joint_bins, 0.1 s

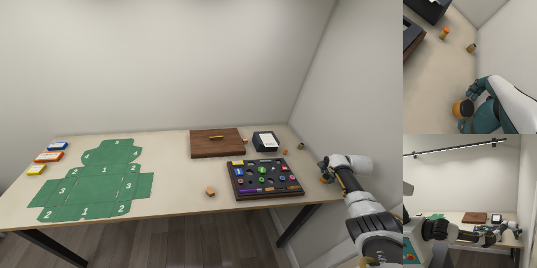R joints 19 51 47 41 -43 -4, 398 -737 38, -8 -14 -99, 88 -47 0, 48, tips 15 15 124, 24 79 125, 6 78 125, -10 40 66, -21 39 60. Torso joints 442. Base. Camera 75 -28 706, 75 -19 -63, -25 -97 0

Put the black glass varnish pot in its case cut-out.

128 128 128 128 128 128 121 127 130 128 128 126 128 128 126 128 128 128 128 128 128 128 128 128 128 128
